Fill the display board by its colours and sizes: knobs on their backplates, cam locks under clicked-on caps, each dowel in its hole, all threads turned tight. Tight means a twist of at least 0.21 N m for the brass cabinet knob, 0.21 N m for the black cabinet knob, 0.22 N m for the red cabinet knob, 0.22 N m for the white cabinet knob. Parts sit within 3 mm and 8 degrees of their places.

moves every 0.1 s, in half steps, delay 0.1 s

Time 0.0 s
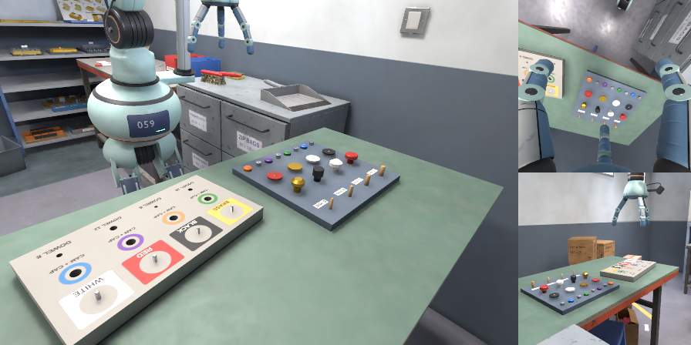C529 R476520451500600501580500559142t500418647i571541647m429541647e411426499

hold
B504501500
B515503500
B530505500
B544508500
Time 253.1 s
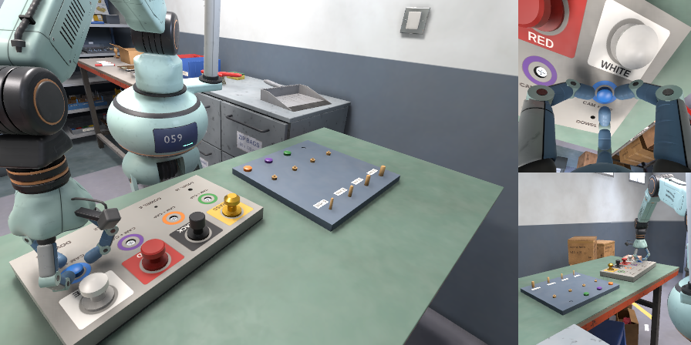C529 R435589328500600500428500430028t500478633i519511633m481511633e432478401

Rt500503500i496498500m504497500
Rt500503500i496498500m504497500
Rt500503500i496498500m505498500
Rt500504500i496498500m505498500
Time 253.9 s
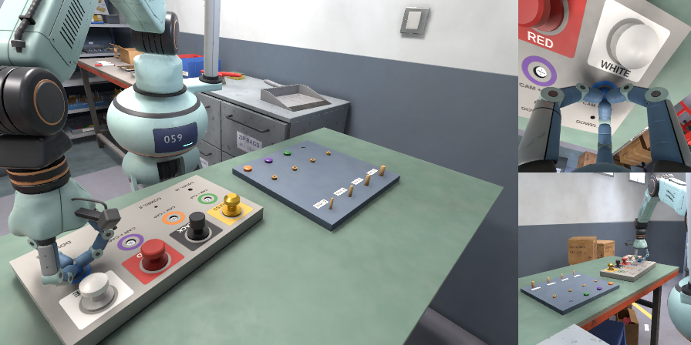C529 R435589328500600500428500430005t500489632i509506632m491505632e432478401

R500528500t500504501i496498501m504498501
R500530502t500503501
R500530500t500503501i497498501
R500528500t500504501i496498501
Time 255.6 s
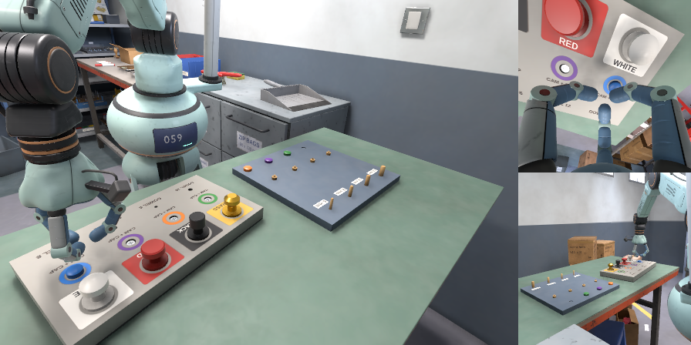C529 R439580334500600499428500431027t500477633i518510631m482510631e435468407

R562488591502506500500
R562492589502504500500t500500499
R562494589502504500500
R562496589502506500500
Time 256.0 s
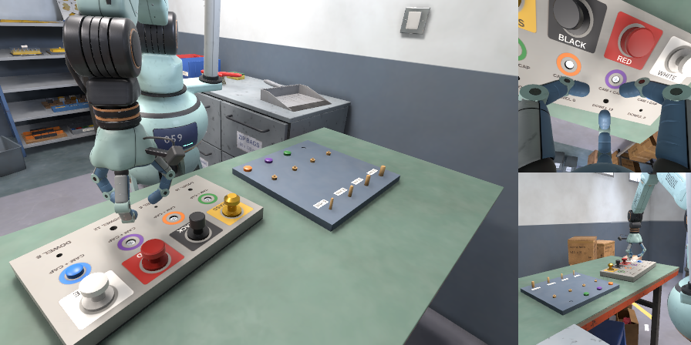C529 R453576354500600500425500434044t500470633i526515632m474515633e442455418

R562498589
R562498589500504500500
R564498589500506500500
R564500591
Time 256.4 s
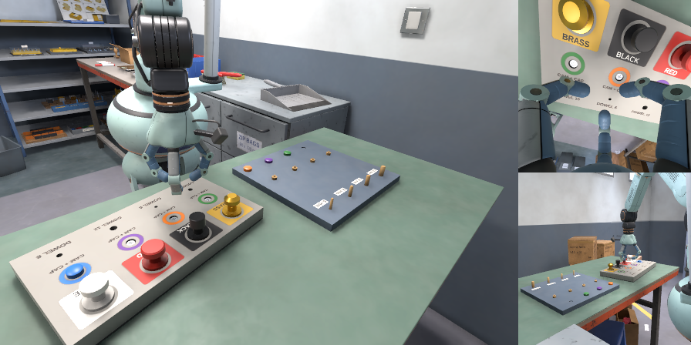C529 R466576374500600499423499436044t500470633i526515632m474515633e448447428

R562502591502504498500
R562504589502506498500
R562506589
R564508591502504500500
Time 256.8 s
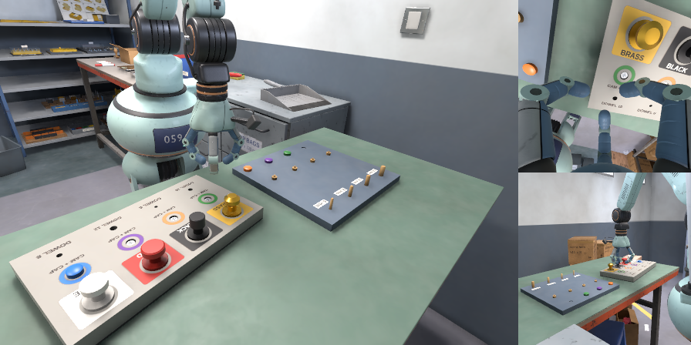C529 R480576394500600499420499440044t500470633i526515632m474515633e455442437

R562512591502506500500
R562514591
R562518587502504498500
R562524587502506498500
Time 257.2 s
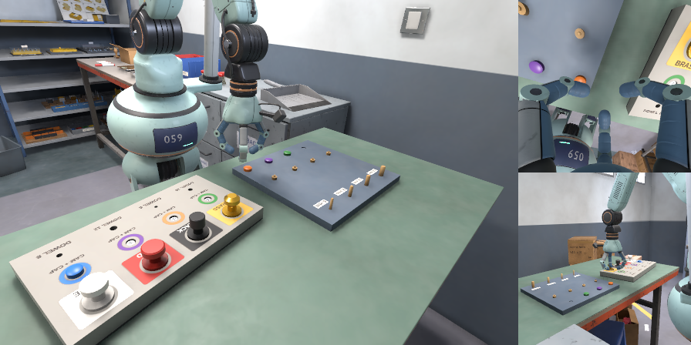C529 R494578414499600500418499442044t500470633i526515632m474515633e462441445

R560532583
R553536578502504500500
R539540557502504498500
R523536532500504498500
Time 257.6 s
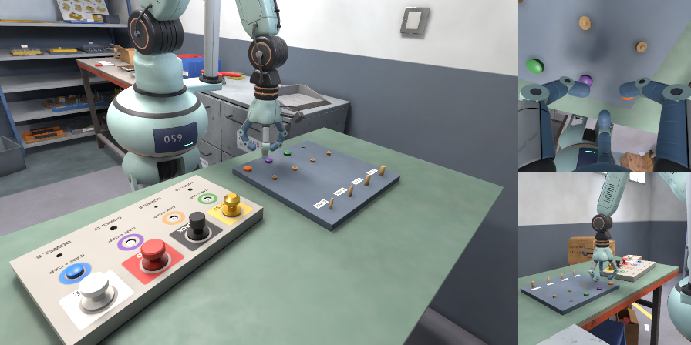C529 R506585432499600500416499445044t500470633i526515632m474515633e472444450

R509522513
hold
hold
hold
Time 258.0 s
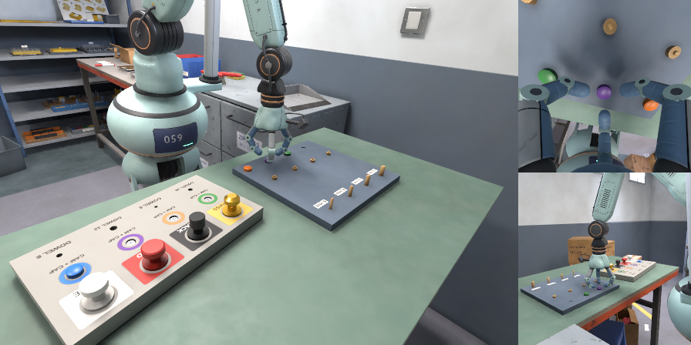C529 R510590436500600500415500447044t500470633i526515632m474515633e477447451

R500510500t500506500i496498500m504498500
R500520500
R500520500t500505500i496498500m504498500
R500514500t500503500i496498500m504497500
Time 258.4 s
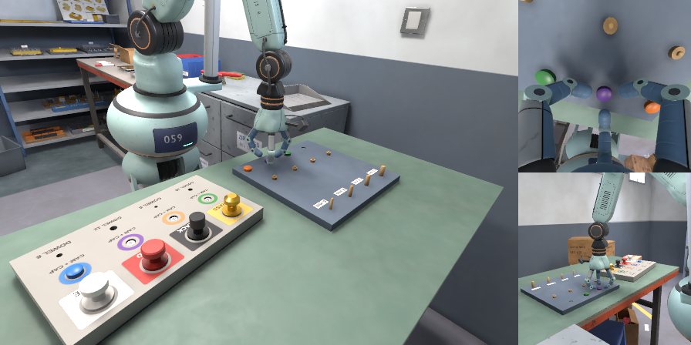C529 R510592436500600500416500446037t500474633i524514632m477514633e478449450

R500508500t500503500i496498500m504497500
Ri496498500m504497500
Rt500503500i496498500m504498500
Rt500503500i496497500m504498500
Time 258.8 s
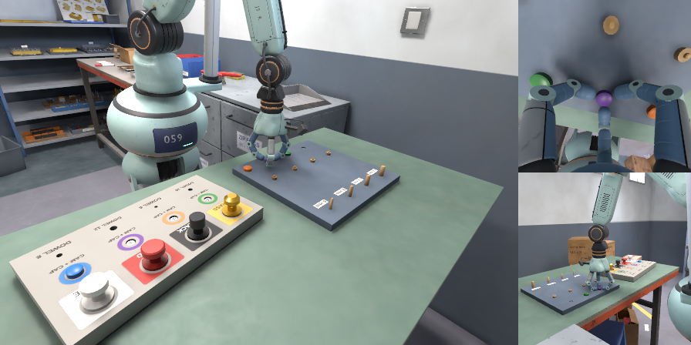C529 R510594436500600500415500447028t500478632i519511632m481510632e480450449

Rt500503500i496497500m504498500
Rt500503500i496497500m504498500
Rt500499500i499500500m501500500
R500500500t500503498i495497497m505498497
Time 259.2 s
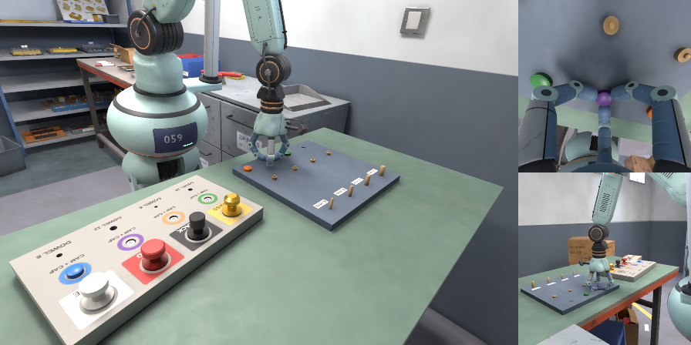C529 R510594436500600500415500447020t500481633i515509633m485508633e480450449

R500494500t500507495i490495493m510495493
R500486500t500509494i487493490m513493490
R498474496m511493492
R491462487i488493492
